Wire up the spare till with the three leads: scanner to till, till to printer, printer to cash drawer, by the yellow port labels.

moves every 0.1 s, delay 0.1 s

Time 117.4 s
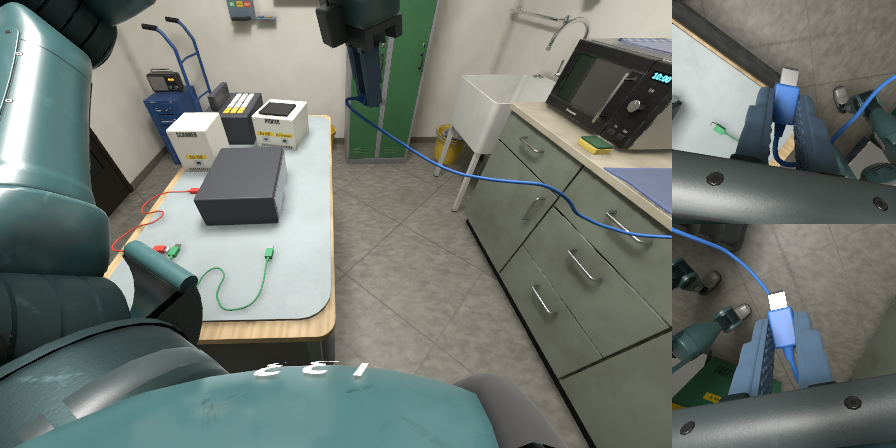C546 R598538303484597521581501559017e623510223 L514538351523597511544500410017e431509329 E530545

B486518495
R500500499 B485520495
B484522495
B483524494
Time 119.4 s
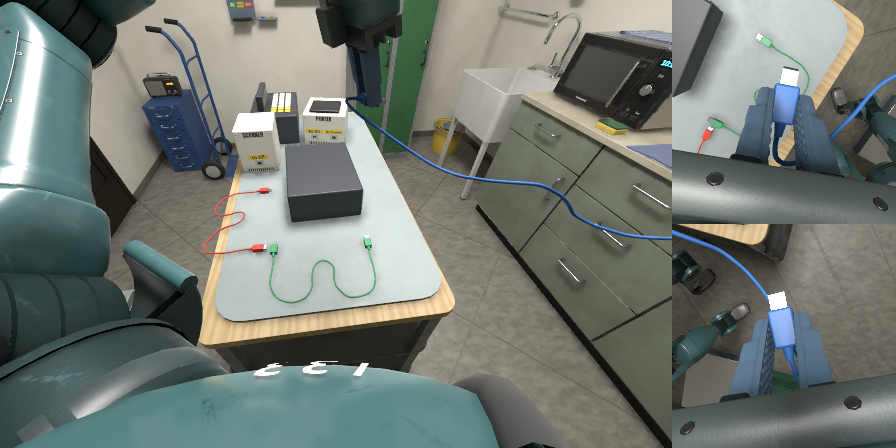C546 R598538303484597521581501559017e624510223 L514538351523597511544500410017e431509329 E530545

B469542490
B469542490
B469543489
B469543489
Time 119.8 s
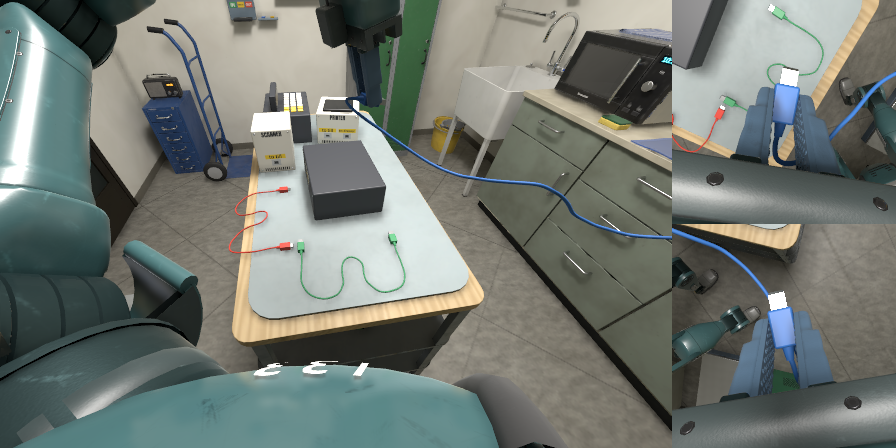C546 R598538303484597521581501559017e626510224 L514538351523597511544500410017e433509329 E530545

B469542490
B469541490
B470541490
B470541490
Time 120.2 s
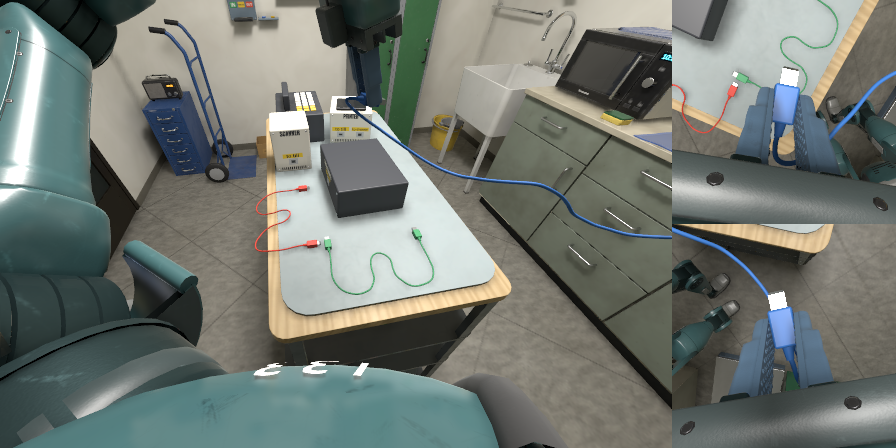C546 R598538303484597521581501559017e623510223 L514538351523597511544500410017e431509329 E530545

B471540490
B471539490
B471539490
B472537491
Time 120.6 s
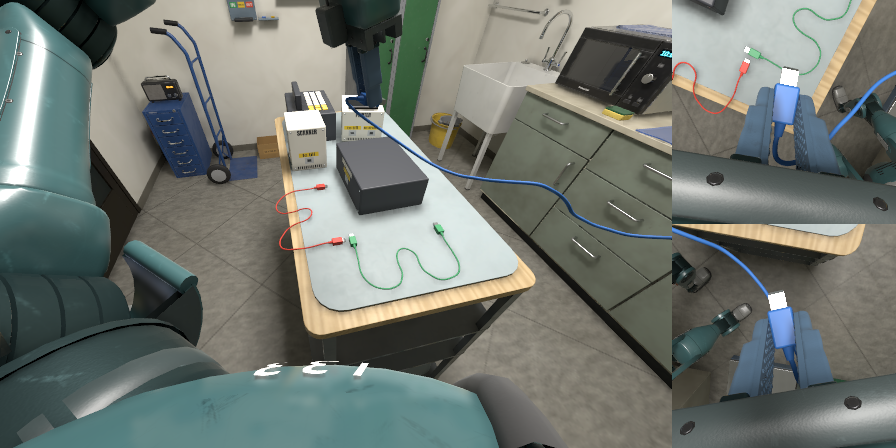C546 R598538303484597521581501559017e624510223 L514538351523597511544500410017e431509329 E530545

B473537491
B474536492
B475534492
B476532492
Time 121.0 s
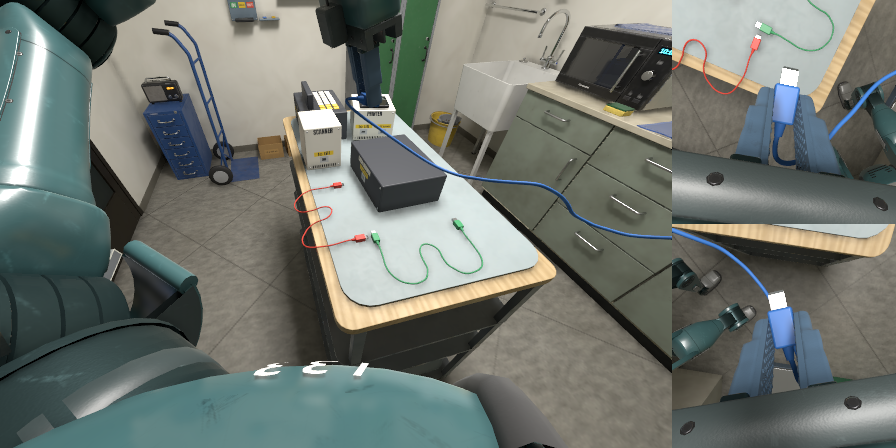C546 R598538303484597521581500559017e624510223 L514538351523597511544500410017e431509329 E530545

B477532492
B478530493
B479528493
B480527493
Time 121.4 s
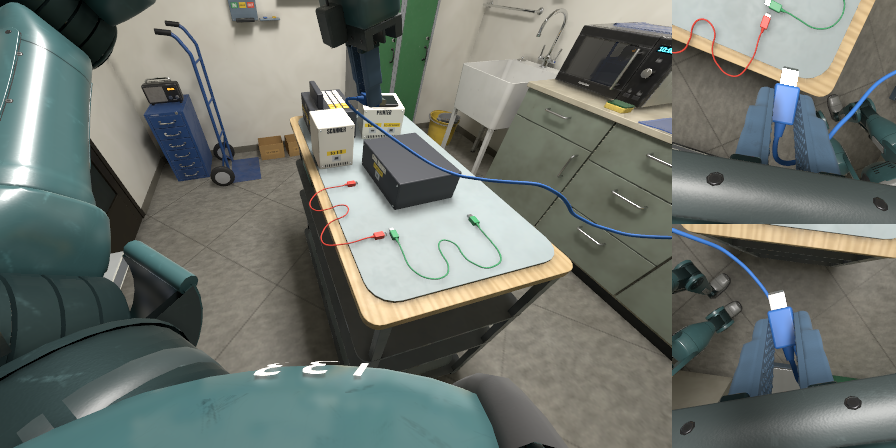C546 R598538303484597521581501559017e626510223 L514538351523597511544500410017e432509329 E530545

B481526493
B483524494
B484521495
B485519496
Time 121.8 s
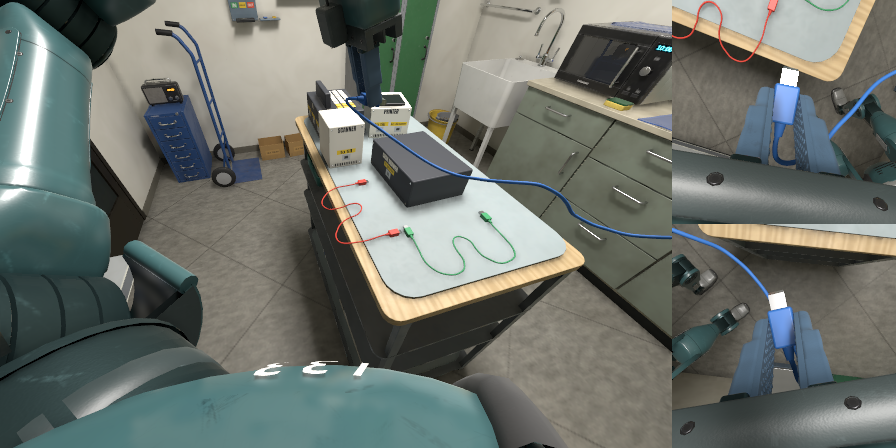C546 R598538303484597521581501559017e624510223 L514538351523597511544500410017e431509329 E530545

B487518496
B488516496
B490514496
B491512497
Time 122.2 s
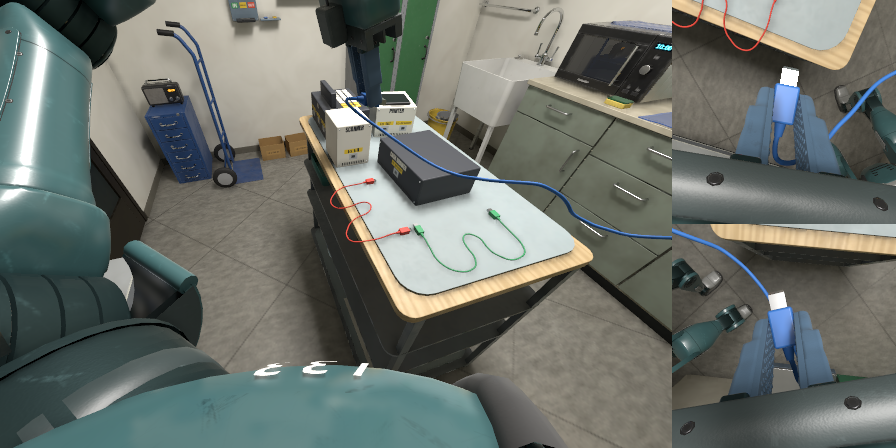C546 R598538303484597521581500559017e624510223 L514538351523597511544500410017e431509329 E530545

B493510498
B494507498
B496505498
B497504499
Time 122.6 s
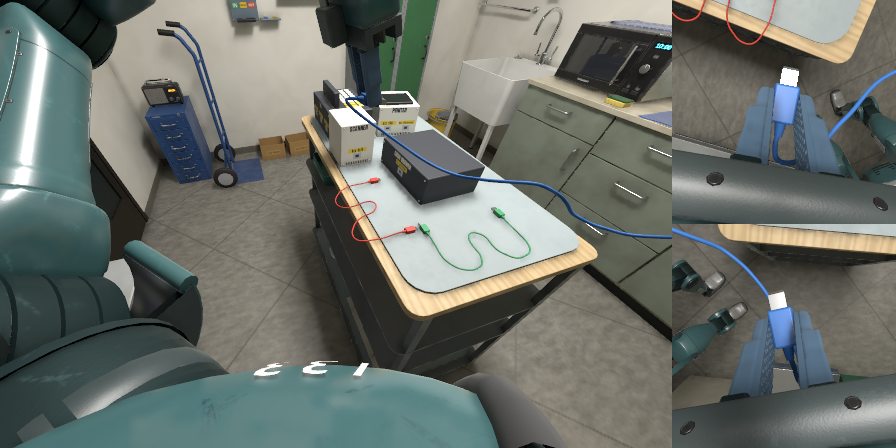C546 R598538303484597521581501559017e624510223 L514538351523597511544500410017e431509329 E530545

hold
hold
hold
hold
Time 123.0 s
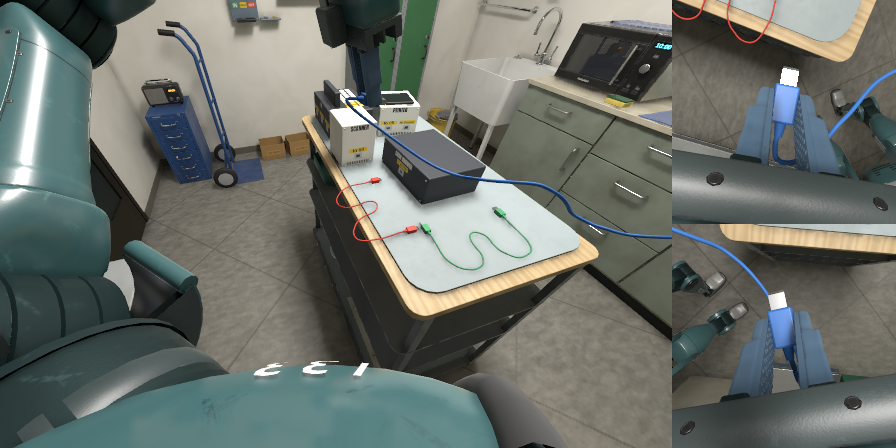C546 R598538303484597521581501559017e624510223 L514538351523597511544500410017e431509329 E530545

hold
B501502499
B501504498
B502507498
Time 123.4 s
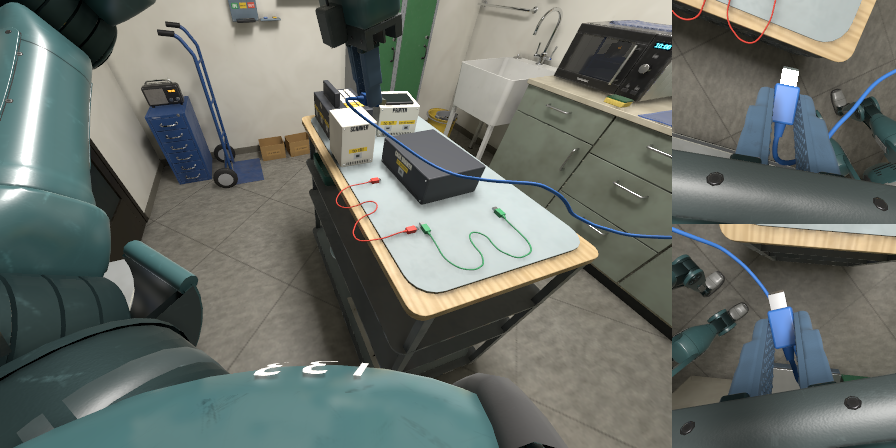C546 R598538303484597521581501559017e624510223 L514538351523597511544500410017e431509329 E530545

B503508497
B504510496
B505512495
B506515494
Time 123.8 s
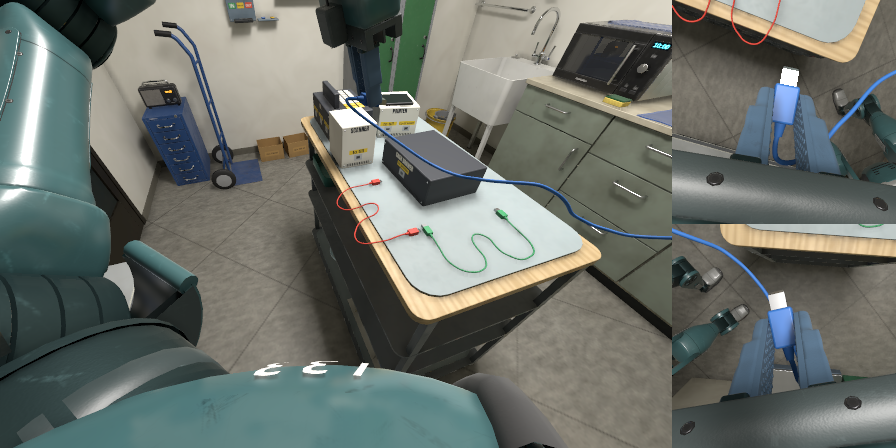C546 R598538303484597521581501559017e624510222 L514538351523597512544500410017e431509329 E530545

B506516494
B507518493
B507520492
B508522491
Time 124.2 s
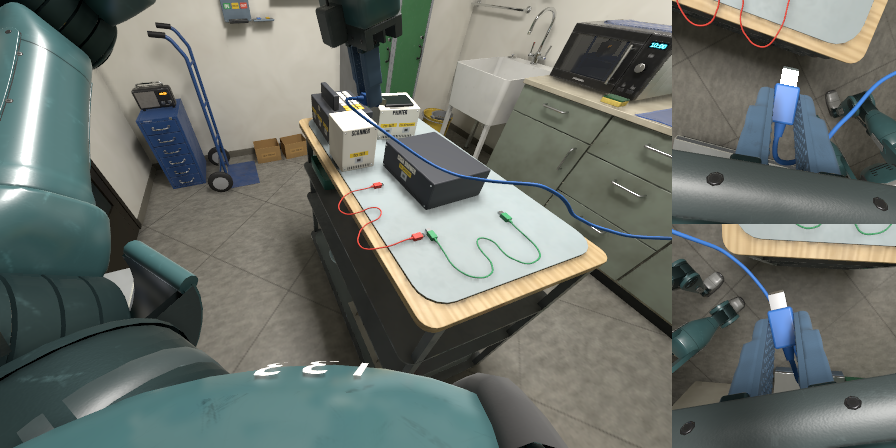C546 R598538303484597521581501559017e624510222 L514538351523597512544500410017e431509328 E530545

B509523491
B510525490
B511527489
B511529489
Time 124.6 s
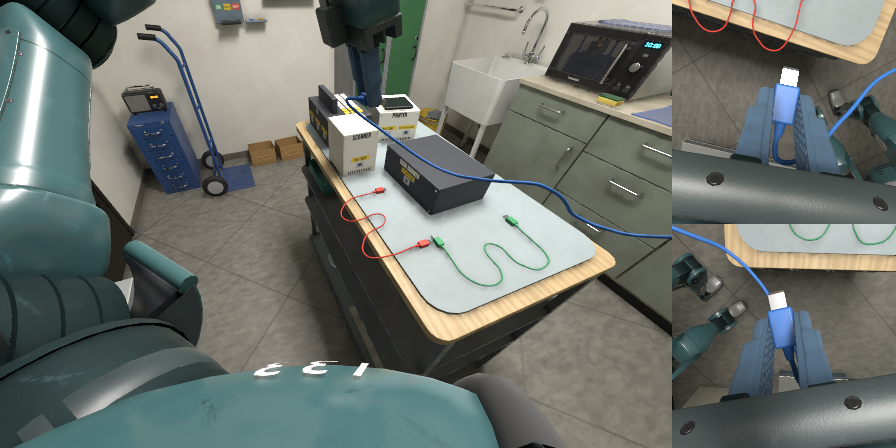C546 R598538303484597521581501559017e625510222 L514538351523597512544500410017e431509328 E530545

B512531488
B512532488
B513533487
B513533487
